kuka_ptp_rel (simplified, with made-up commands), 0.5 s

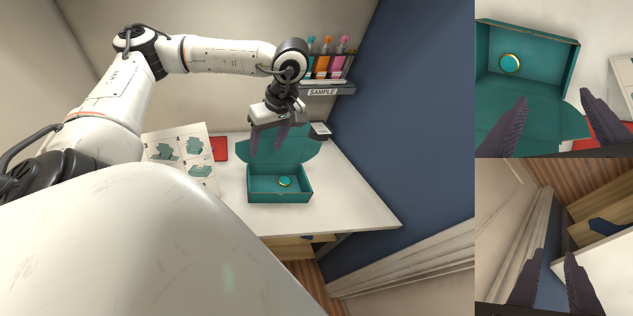R joints 120 51 -111 118 92 -71 52, 478 -192 240, 34 8 -94, -24 97 0, 30. L joints 116 57 -106 114 -86 95 -54, 434 302 232, 10 18 -98, -95 31 -4, 74. Torso joints 383. Base. Head 50 44. Camera 123 63 557, 46 56 -69, 77 -64 0

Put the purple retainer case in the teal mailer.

R: PTP_REL {A1 -0.12, A2 -0.05, A3 -0.07, A4 -0.08, A5 -0.09, A6 0.10, A7 -0.02}
L: PTP_REL {A1 10.99, A2 15.34, A3 2.92, A4 -2.16, A5 4.27, A6 14.79, A7 -3.20}
